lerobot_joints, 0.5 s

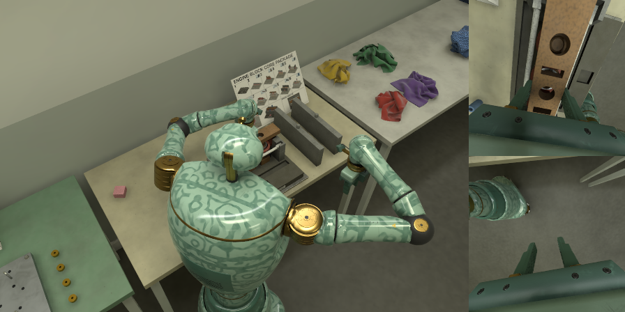R joints 105 75 -81 129 148 -129 32, 349 -327 1108, 0 -2 -100, 93 -36 1, 42. L joints 76 32 -66 100 124 -134 83, 479 150 1003, 0 1 -100, -50 -87 -1, 56. Torso joints 351. Base. Camera -532 -335 2221, 57 31 -76, 43 -90 -4
{"right_j1.pos": 105.1, "right_j2.pos": 75.4, "right_j3.pos": -81.3, "right_j4.pos": 129.0, "right_j5.pos": 148.2, "right_j6.pos": -128.8, "right_j7.pos": 32.5, "right_grip.pos": 38, "left_j1.pos": 75.9, "left_j2.pos": 31.9, "left_j3.pos": -66.1, "left_j4.pos": 100.4, "left_j5.pos": 124.1, "left_j6.pos": -133.7, "left_j7.pos": 82.6, "left_grip.pos": 51, "t1.pos": 350.6, "forward.pos": 0.0, "left.pos": 0.0, "turn_left.pos": 0.0}

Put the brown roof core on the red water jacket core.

{"right_j1.pos": 105.1, "right_j2.pos": 75.5, "right_j3.pos": -81.3, "right_j4.pos": 129.1, "right_j5.pos": 148.1, "right_j6.pos": -128.8, "right_j7.pos": 32.5, "right_grip.pos": 38, "left_j1.pos": 73.7, "left_j2.pos": 31.5, "left_j3.pos": -66.2, "left_j4.pos": 100.2, "left_j5.pos": 120.7, "left_j6.pos": -132.6, "left_j7.pos": 81.4, "left_grip.pos": 40, "t1.pos": 350.7, "forward.pos": 0.0, "left.pos": 0.0, "turn_left.pos": 0.0}
